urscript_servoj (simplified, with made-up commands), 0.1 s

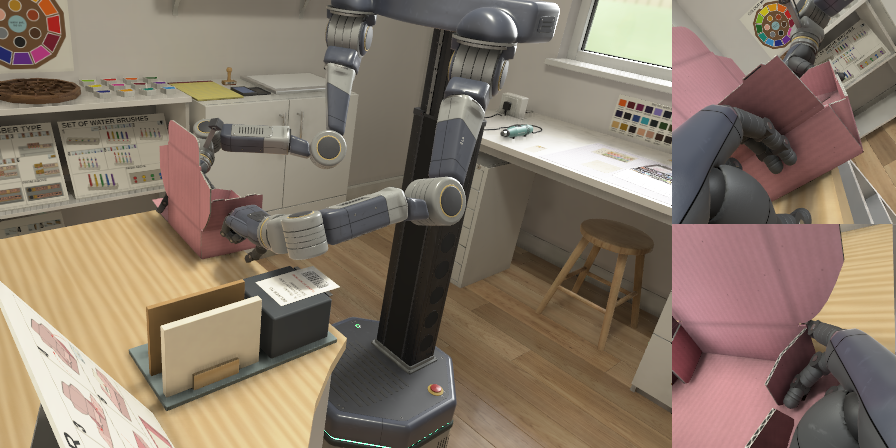R joints -32 28 69 77 37 -82 -22, 542 -110 841, -2 82 -58, 100 4 2, 96, tips 10 -31 113, 25 138 104, 5 63 124, -9 33 67, -20 33 62. L joints 25 45 -35 46 92 -87 -93, 553 101 858, 2 -51 -86, -3 86 -51, 38, tips 15 -21 124, 24 -73 125, 7 -74 125, -10 -40 66, -22 -39 60. Torso joints 585. Base. Camera 1049 942 1389, -59 -68 -43, -78 61 10
right: servoj([-0.5619, 0.4948, 1.1990, 1.3448, 0.6461, -1.4354, -0.3822])
right: rq_move(0)
right: set_thumb([0.010, -0.031, 0.113])
right: set_index([0.025, 0.138, 0.104])
right: set_middle([0.005, 0.063, 0.124])
right: set_ring([-0.009, 0.033, 0.067])
right: set_little([-0.020, 0.033, 0.062])
left: servoj([0.4440, 0.7916, -0.6175, 0.8023, 1.6057, -1.5194, -1.6281])
left: rq_move(155)
left: set_thumb([0.015, -0.021, 0.124])
left: set_index([0.024, -0.073, 0.125])
left: set_middle([0.007, -0.074, 0.125])
left: set_ring([-0.010, -0.040, 0.066])
left: set_little([-0.022, -0.039, 0.060])
set_torso([0.585])
set_base([0.000, 0.000, 0.0000])

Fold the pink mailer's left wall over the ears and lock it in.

right: servoj([-0.5695, 0.4929, 1.2003, 1.3305, 0.6381, -1.4253, -0.3761])
right: set_thumb([0.011, -0.033, 0.113])
right: set_index([0.024, 0.135, 0.106])
right: set_middle([0.005, 0.075, 0.128])
right: set_ring([-0.010, 0.033, 0.067])
right: set_little([-0.018, 0.034, 0.062])
left: servoj([0.4355, 0.7917, -0.6248, 0.8053, 1.5997, -1.5140, -1.6237])
left: rq_move(140)
left: set_middle([0.008, -0.085, 0.127])
left: set_ring([-0.010, -0.040, 0.067])
left: set_little([-0.021, -0.039, 0.060])
set_base([0.000, 0.000, 0.0006])
